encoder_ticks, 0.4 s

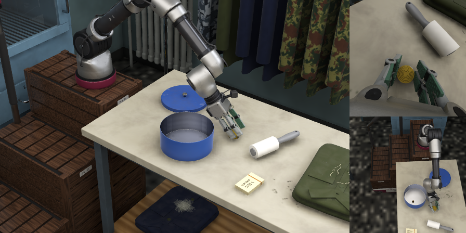R joints 89 41 91 44 17 122, 273 -806 33, 21 -57 -80, -94 -35 0, 40. Camera -1166 -1606 1194, 66 50 -56, 61 -80 0
3062,2512,3079,2543,2247,3436,40

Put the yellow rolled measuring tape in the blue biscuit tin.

3066,2425,3090,2423,2310,3560,1
